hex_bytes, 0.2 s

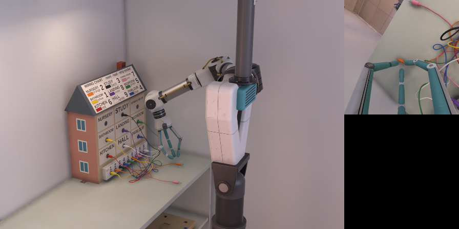R 6 964 2168, 32 94 -11, -88 34 33, 19, tips 0 -16 199, 14 8 199, -14 8 199. Base. Camera 1011, 0 33 94, 100 1 0

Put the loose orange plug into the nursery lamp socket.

8127F38C07F17FA77BE3A800800800800800800800800800800800800
